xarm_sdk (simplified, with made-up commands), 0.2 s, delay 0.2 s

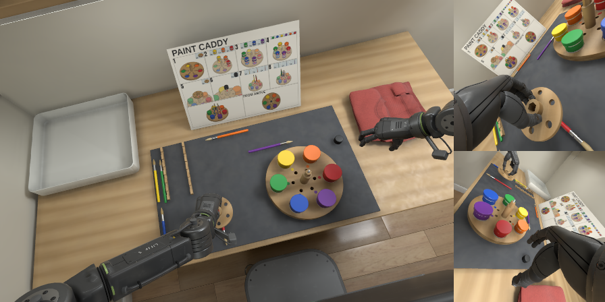R 430 -270 152, 0 0 -100, 50 87 0, 66, tips 12 0 105, 20 79 105, 5 79 105, -8 34 55, -18 33 50. L 373 222 94, 0 1 -100, -95 31 0, 25, tips 13 -17 105, 19 -55 105, 4 -54 105, -8 -34 51, -17 -33 46. Base. Camera 195 154 894, 40 0 -91, -22 -97 -9
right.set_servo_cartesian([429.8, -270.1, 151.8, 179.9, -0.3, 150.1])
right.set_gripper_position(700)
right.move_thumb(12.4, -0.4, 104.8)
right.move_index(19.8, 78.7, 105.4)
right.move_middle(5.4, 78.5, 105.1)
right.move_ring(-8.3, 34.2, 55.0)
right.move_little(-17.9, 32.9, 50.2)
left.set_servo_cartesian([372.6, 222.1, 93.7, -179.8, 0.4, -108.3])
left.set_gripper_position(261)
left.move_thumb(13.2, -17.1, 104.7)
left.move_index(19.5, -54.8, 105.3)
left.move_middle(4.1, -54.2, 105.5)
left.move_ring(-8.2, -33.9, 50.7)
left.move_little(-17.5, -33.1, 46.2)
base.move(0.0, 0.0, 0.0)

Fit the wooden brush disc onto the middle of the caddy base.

right.set_servo_cartesian([429.8, -270.2, 151.7, 179.8, -0.3, 150.1])
right.set_gripper_position(701)
right.move_middle(5.4, 78.4, 105.1)
right.move_ring(-8.3, 34.4, 55.0)
right.move_little(-17.7, 32.9, 50.3)
left.set_servo_cartesian([386.1, 115.2, 129.0, -179.8, 0.1, -119.5])
left.set_gripper_position(108)
left.move_thumb(14.9, -41.1, 97.7)
left.move_index(17.8, -42.1, 101.3)
left.move_middle(4.2, -41.8, 100.5)
left.move_ring(-8.2, -33.8, 48.7)
left.move_little(-17.4, -33.1, 44.2)
base.move(0.0, 0.1, 0.0)
